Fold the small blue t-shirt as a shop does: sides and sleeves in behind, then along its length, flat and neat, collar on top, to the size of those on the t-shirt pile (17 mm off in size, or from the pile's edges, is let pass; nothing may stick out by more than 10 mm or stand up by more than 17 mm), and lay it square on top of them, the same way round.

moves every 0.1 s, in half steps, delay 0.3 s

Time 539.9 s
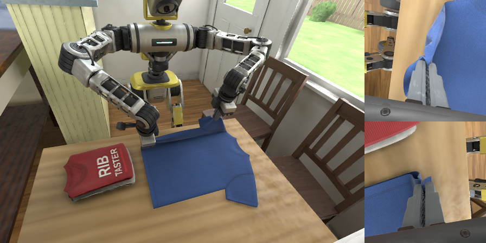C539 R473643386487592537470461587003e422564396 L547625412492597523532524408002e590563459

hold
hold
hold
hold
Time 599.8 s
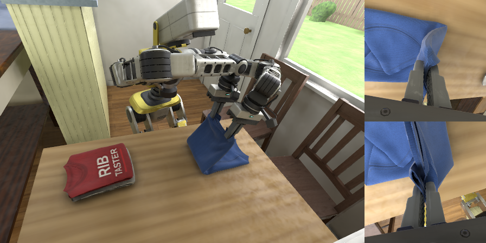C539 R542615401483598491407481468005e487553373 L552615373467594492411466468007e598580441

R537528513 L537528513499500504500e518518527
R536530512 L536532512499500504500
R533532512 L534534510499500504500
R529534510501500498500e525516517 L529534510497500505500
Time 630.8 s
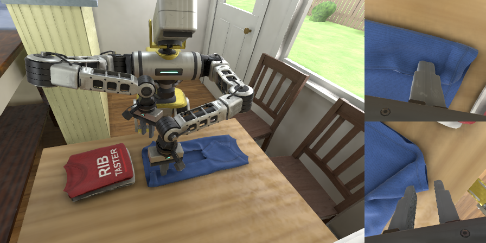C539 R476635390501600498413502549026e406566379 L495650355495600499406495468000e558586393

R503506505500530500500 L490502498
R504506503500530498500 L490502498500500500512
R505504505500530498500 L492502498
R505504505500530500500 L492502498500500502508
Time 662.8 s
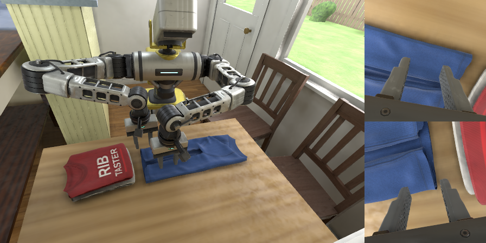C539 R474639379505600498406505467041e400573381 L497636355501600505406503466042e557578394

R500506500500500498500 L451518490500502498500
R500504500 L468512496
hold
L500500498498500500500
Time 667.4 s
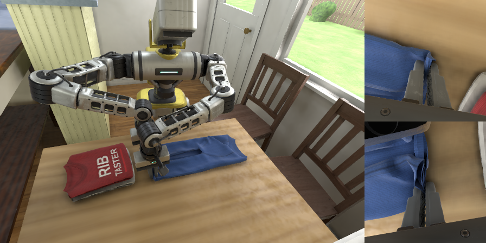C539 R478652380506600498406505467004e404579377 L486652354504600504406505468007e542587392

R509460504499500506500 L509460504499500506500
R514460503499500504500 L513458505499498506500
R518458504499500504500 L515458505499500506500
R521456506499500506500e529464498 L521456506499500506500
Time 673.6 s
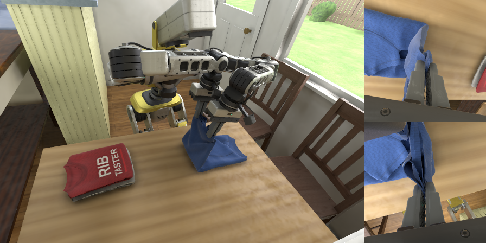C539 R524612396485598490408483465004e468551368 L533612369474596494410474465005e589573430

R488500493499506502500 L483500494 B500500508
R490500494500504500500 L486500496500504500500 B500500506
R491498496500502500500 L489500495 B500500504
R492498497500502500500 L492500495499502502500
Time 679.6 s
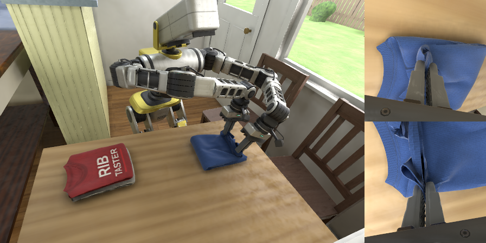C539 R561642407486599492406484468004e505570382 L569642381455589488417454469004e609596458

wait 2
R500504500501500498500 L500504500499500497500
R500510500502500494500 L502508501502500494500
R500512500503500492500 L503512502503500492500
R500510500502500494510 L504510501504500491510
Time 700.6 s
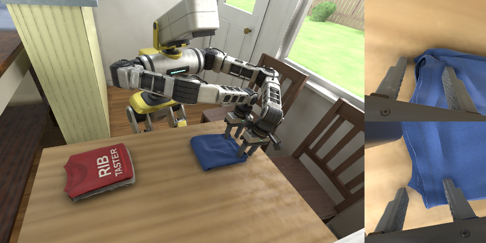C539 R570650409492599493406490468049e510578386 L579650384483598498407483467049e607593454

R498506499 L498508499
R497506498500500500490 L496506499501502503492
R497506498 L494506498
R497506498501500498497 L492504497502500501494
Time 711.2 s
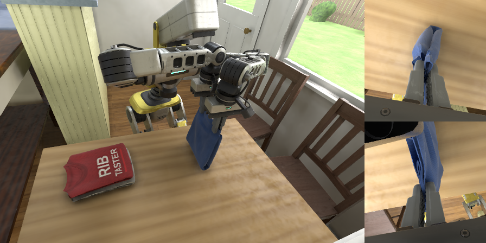C539 R528604395501600496406500467005e464552364 L537605369499600503405500467006e577566426

R500500500
hold
hold
hold
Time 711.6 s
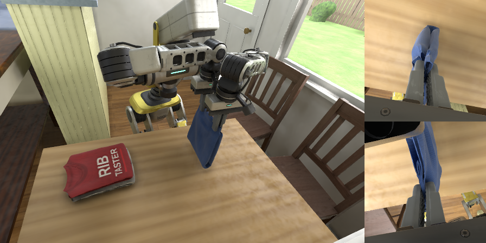C539 R528602395501600496406500467005e464551364 L537603369499600503405500467006e576565426

hold
hold
hold
hold
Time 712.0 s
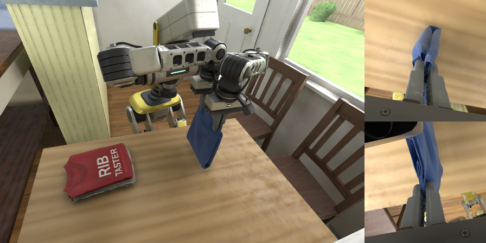C539 R528602395501600496406500467005e464551364 L537603369499600503405500467006e576565426

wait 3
L500498500
R500492500e496486502 L500490500e498490499
R500476500e496470502 L500476500e498474499
R500458500e497460501 L500460500e498460499
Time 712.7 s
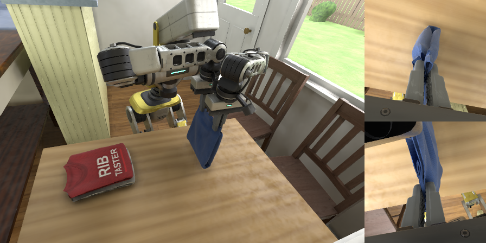C539 R528603395501600496406500467005e464551364 L537603369499600503405500467006e576565426

R499450502e500456500 L500450500e497454501
R500450500e499456502 L500448500e496454499
R500458500e500460500 L500458500e498460499
R500468500e501464498 L500470500e501464498
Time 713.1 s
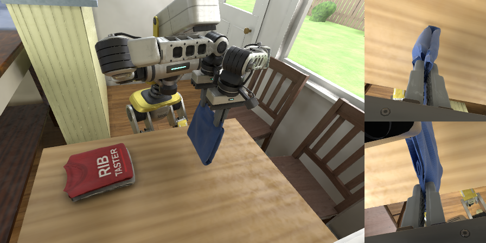C539 R528596395501600496406500467005e463546365 L537596369499600503405500467006e576560426

R500482500e499472497 L500484500e503474499
hold
L500500500
R500500500
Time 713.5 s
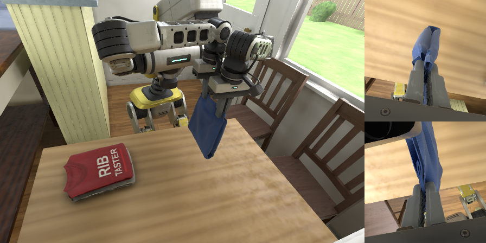C539 R528588395501600496406500467005e463537365 L537588369499600503405500467006e576551426

hold
hold
hold
hold
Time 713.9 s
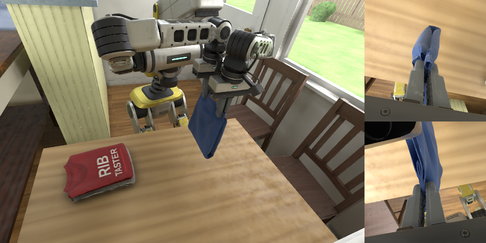C539 R528588395501600496406500467005e463535364 L537588369499600503405500467006e576550426

B495500506
B484500519
R501498503 L501498503 B469499536
R500498507 B456498551
B447497561
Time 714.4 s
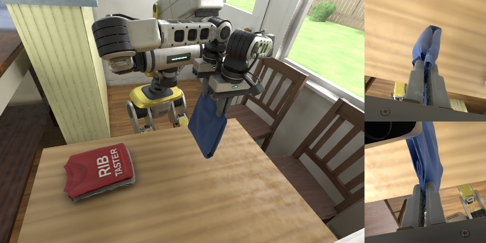C539 R528588396501600497406500466005e464535365 L538588371499600503406500466006e576550427

L500498503 B442497567
R500498500 B441496568
B445496565
B452497556
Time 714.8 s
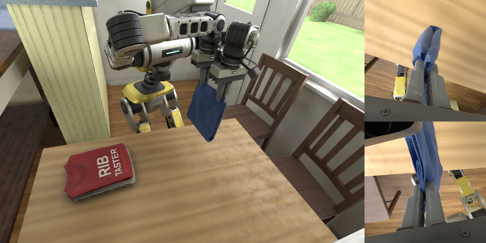C539 R527588420501600497412500452005e468535376 L540588395498600503412500452006e570550454

B464499543
B477500527
L502502496
R501502494 L501502494
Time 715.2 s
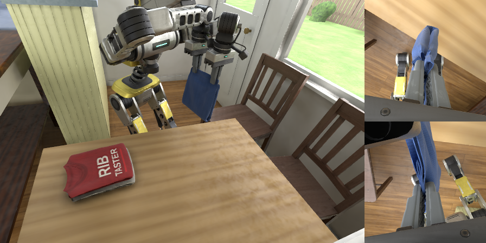C539 R521587446502600497423500437005e471535393 L538587425498600502423500437006e557550489

hold
hold
hold
hold
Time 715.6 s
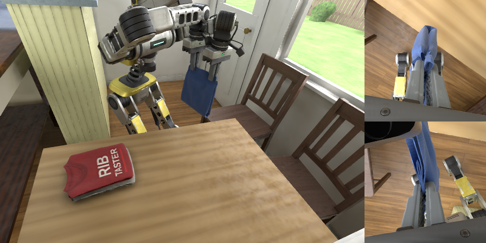C539 R520588449502600497425500434005e471535397 L538588429498600503424500434006e552550497

R500500500
hold
hold
hold
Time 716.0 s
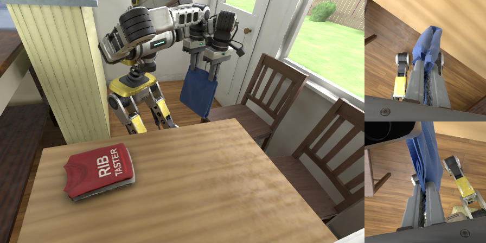C539 R520588449502600497425500434005e471535397 L538588429498600502424500434006e552550496

hold
hold
hold
hold
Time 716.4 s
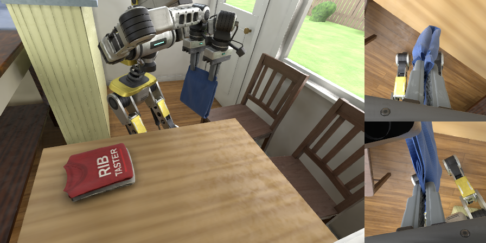C539 R520588449502600497425500434005e471535397 L538588429498600502424500434006e552550496

hold
hold
R501500502 L501500502 B500500499
L502500503 B500500497
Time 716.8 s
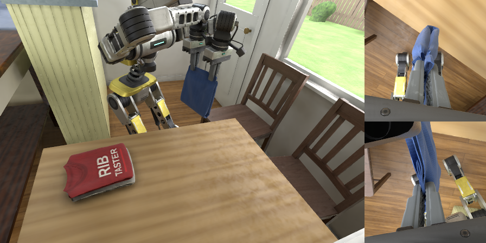C539 R520587449502600497425500434005e471535397 L538588429498600502424500434006e552550496

R502500503500498500500 L502500503500498500500 B500500494
R502500503 L503500505 B500500492
R503500505500496500500 L505500507500498500500 B500500490
R505500507 L509500509500496500500 B500500488
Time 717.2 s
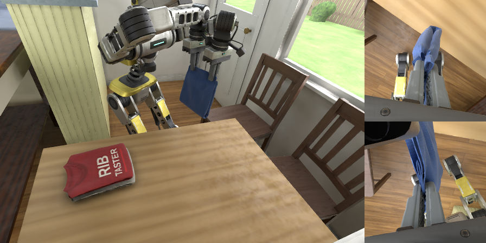C539 R520588449502600497424500435005e471535397 L538588429498600502424500435006e552550496

R507500510500496500500 L510500510500496500500 B500500486
R508500511500496500500 L511500512500494500500 B500500484
R510500513500494500500 L514500515500494500500 B500500483
R511498514500492500500 L516500518500494500500 B500500481
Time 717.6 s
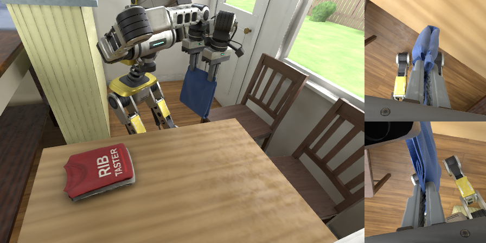C539 R519588448502600497424499435005e469535397 L537588428498600502423500436006e553550495

R511498514500492500500 L518500519500494500500 B500500480
R513500515500492500500 L518500522500492500500 B500500479
R514500517500492500500 L519498523500492500500 B500500478
R516500518500492500500 L521498524500492500500 B500500477
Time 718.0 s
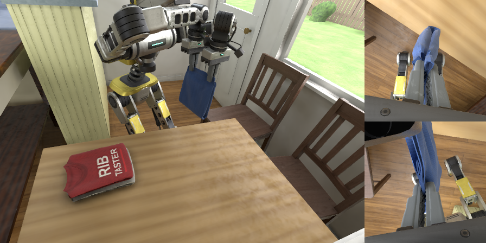C539 R518587448502600497423499436005e466535399 L536588427498600502423500437006e556550493

R516500521501492499500 L522500524500492500500 B500500476
R516500520501490499500 L523500525501490499500e516496526 B500500476
R517500520500490500500 L522500526501490499500e517494528 B500500476
R517500523500490500500 L524500527500490500500 B500500476
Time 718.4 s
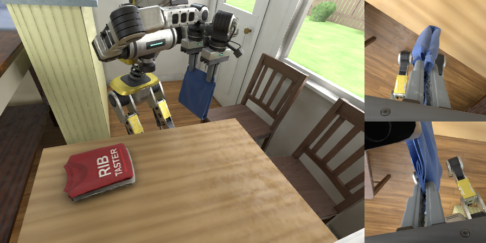C539 R518587447502600497422499437005e463536401 L535587426498600502422500437006e559551491

R518500522500490500500 L526500528500490500500 B500500476
R516500521500490500500 L524500527501490501500 B500500477
R517500520500490500500 L523500526501490501500 B500500478
R517500520500490500500 L523500525500492500500 B500500479
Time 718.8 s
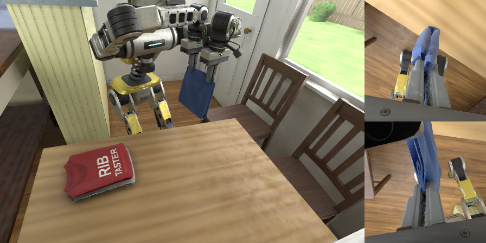C539 R518588447502600497422500437005e461536403 L535588426498600502422500437006e562550489

R516500521500492500500 L524500525500492500500 B500500480
R515500520500492500500 L521500525500490500500 B500500481
R514500518500492500500 L520500523500492500500 B500500482
R514500515500492500500 L519498522500492500500 B500500484
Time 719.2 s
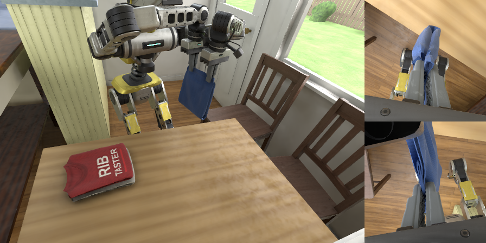C539 R518588447502600497423499437005e459536406 L535588426498600502422500437006e565552488

R514500515500492500500 L517500520500492500500 B500500486
R512500514501494498500 L519500518500494500500e511496523 B500500488
R510500514501494498500e508492513 L516500516500494500500 B500500490
R509500511500494500500e508492513 L513498514500494500500 B500500492
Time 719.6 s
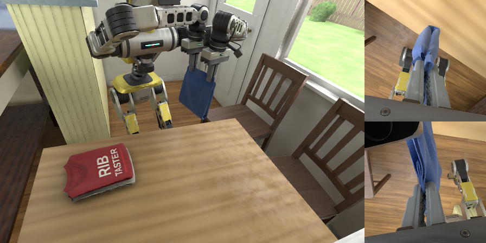C539 R518588447502600497423499436005e458537409 L535588427498600502423500436006e568552487

R508498510e509498508 L509500511 B500500494
R504500508500496500500 L509500508500496500500
R504500505 L507500507
R504500505 L506500506
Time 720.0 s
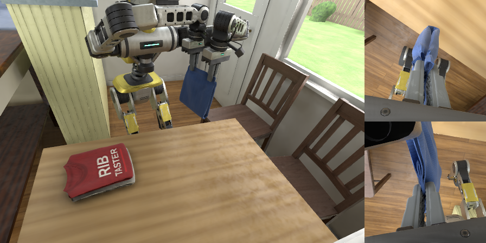C539 R519588448502600497424500435005e457536411 L536587428498600502424500436006e570552488

R502500504500498500500 L504500505
R502500501 L501500503501498498500
hold
L500500500500500500500
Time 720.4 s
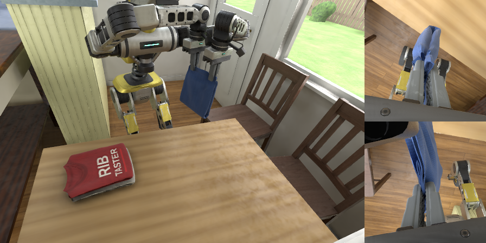C539 R520588449502600497424500435005e458536412 L538588429498600502424500435006e571552489

hold
hold
hold
hold
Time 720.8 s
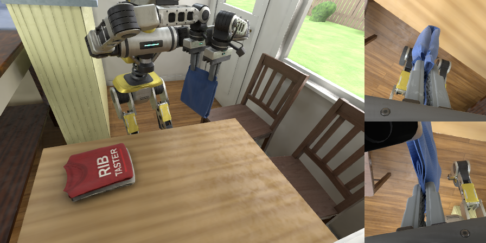C539 R520588449502600497425500434005e458536412 L538588429498600502425500434006e571552489

hold
hold
hold
hold
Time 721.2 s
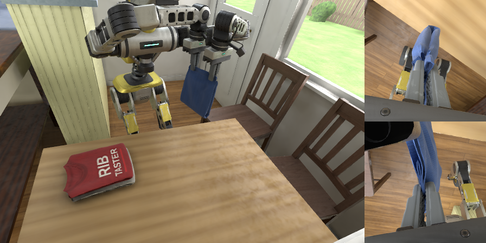C539 R520588449502600497425500434005e458536412 L538588429498600502424500434006e571552489

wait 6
B500500499
B500500495
B500500488
B500500480
B500500472
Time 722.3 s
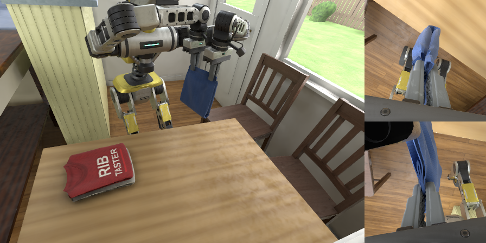C539 R520588449502600497425500434005e458536412 L538588429498600502424500435006e571552489

L498500499 B500500464
R498500499 B500500457
B500500450
B500500444
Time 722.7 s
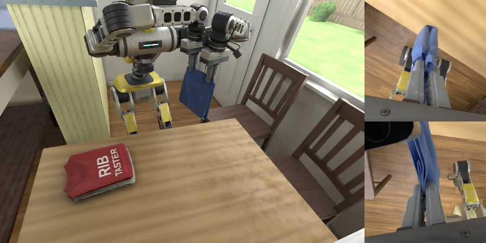C539 R517588446502600497421500438005e453536412 L534588425498600503421500439006e571552483

B500500439
B500500434
R500500500500502500500 B500500429
L498500499500502500500 B500500425
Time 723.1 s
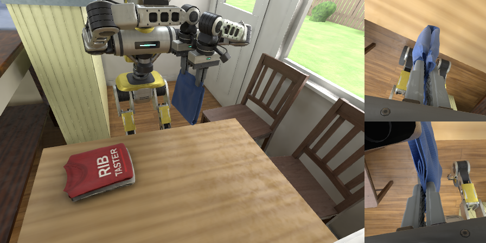C539 R508588437502600497413500450005e440536413 L521588414498600503413500451006e567552466

B500500422
B500500419
B500500417
B500500416
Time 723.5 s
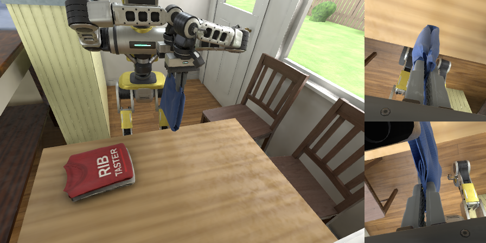C539 R493588427501600497405500470005e422536418 L502588402499600503404500470006e557552443

B500500416
B500500417
L500500500500500500490 B500500418
B500500419
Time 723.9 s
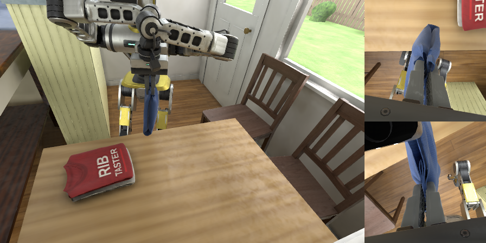C539 R474588420500600496400500495005e402536429 L476588393500600503400500495006e539552420

B500500422
B500500426
B500500430
B500500434
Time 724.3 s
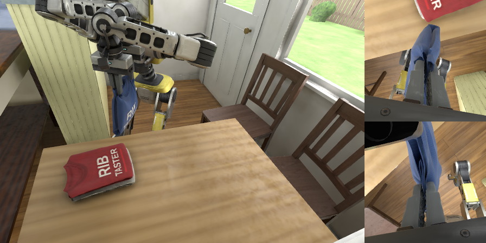C539 R453588418499600497402500519005e386536444 L448588391501600503402500520005e516552401

B500500439
B500500445
L502498499 B500500452
B500500459
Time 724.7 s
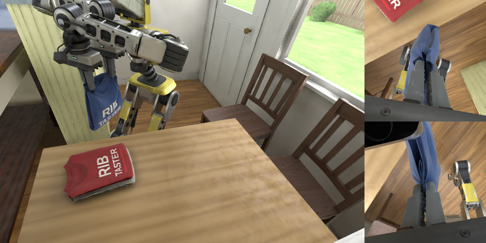C539 R436588420498600497408500540005e375536460 L425588395502600503408500540005e494552390

B500500466
B500500473
B500500481
B500500489
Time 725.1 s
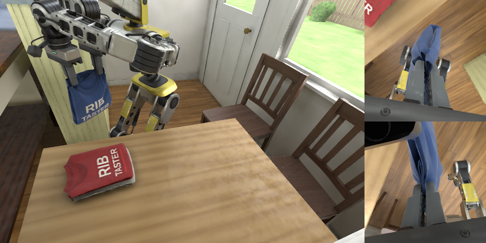C539 R424588424498600497415500553005e370536472 L410588400502600503415500553005e477552386

R501500499 L503500500 B502500496
B511500500
B526500500
B541500500
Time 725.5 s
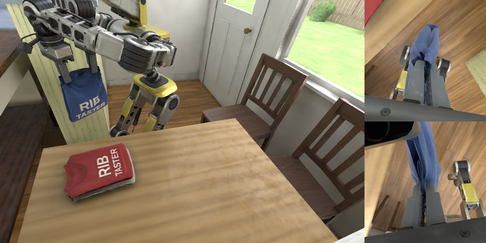C539 R419588426498600497419500558005e368536477 L404588403502600503419500558005e470552385

L496504496 B552500500
B556500500
B553500500
B544500500
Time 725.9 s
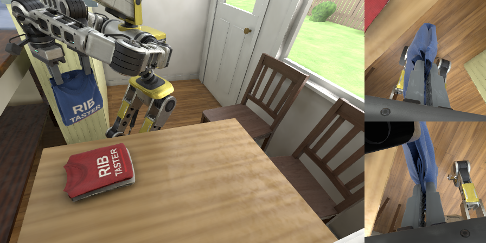C539 R413588419497600497419500558005e362536470 L397587396502600502419500558005e463552377

B530500500
B514500500
B503500504
L503498503499500501500 B500500512
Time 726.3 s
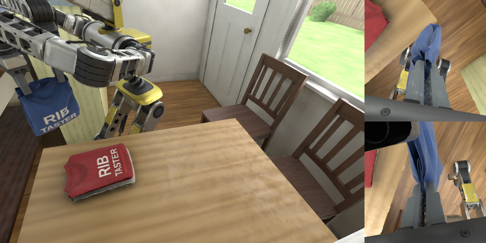C539 R397588402498600497419500558005e347536453 L382588379502600503419500558005e448552361

B503500523
R500500497500500500500 L500500497 B507500533
B510500542
B512501551
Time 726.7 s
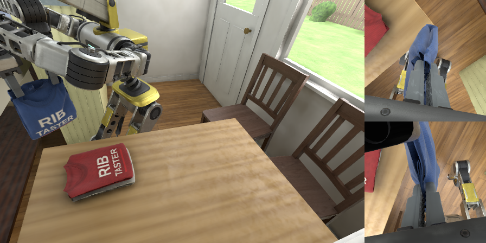C539 R396588399498600497418500557005e344536449 L381588376502600502418500557005e447552358

L502500499 B513501559
R503500500 B514501566
B515501571
R501500502500498500500 B516501576
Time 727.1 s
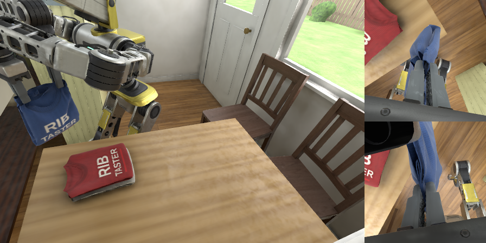C539 R403588392498600497411500546005e346536436 L391588368501600503412500547005e459552359

B517501579
L502500499500498500500 B517501581
B517501581
R502500499 B517501579
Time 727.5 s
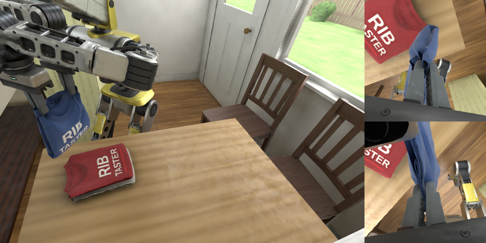C539 R417588383499600496404500527005e352536414 L410588357501600503404500527005e479552362

B516501577
B515501573
B514501568
B513501562
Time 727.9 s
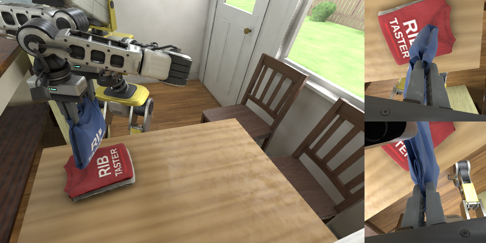C539 R435588377500600496400500502005e365536391 L435588350500600503400500503005e501552371

R498500500 L498500500 B512501555
B510500546
B508500537
B506500527
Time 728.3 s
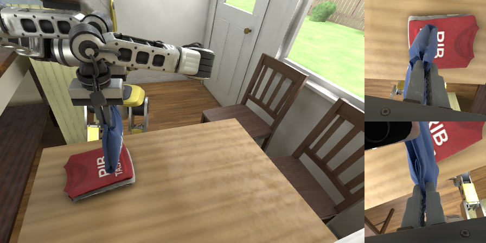C539 R452588375500600496402500482005e380536375 L457588348499600503402500482005e517553383

L498498500 B504500517
R498500500
hold
L498500500
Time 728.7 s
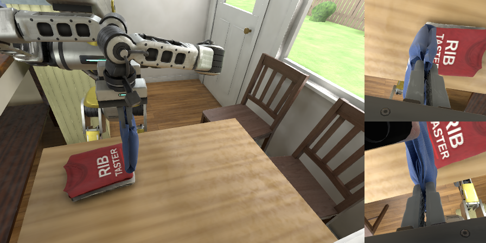C539 R461588375501600496404500470005e389536367 L469588350499600503404500471005e525552391

L500500500500500500500
hold
hold
hold
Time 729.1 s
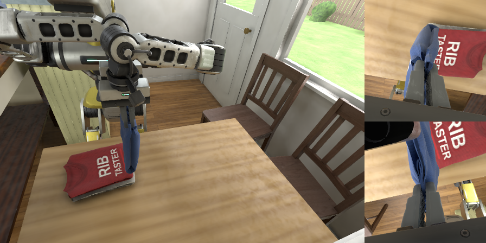C539 R462588376501600496405500469005e390536366 L470587350499600503405500470005e525552391

hold
hold
hold
hold
